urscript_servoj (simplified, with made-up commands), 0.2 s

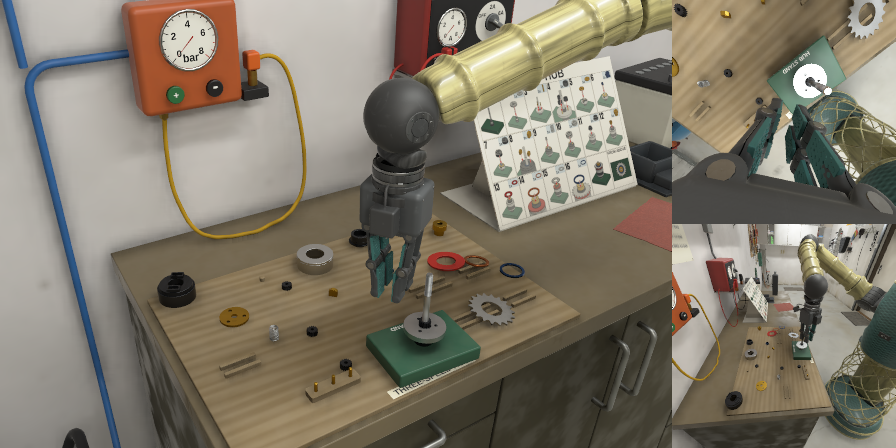R joints 132 41 56 119 -64 -73 142, 618 -138 164, -1 0 -100, -98 -21 1, 16. Torso joints 591. Camera 251 449 654, 53 -68 -51, -78 -62 1
servoj([2.3084, 0.7170, 0.9697, 2.0741, -1.1122, -1.2816, 2.4827])
rq_move(218)
set_torso([0.591])

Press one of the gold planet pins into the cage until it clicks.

servoj([2.2521, 0.6778, 0.9549, 2.0615, -1.1555, -1.2260, 2.5248])
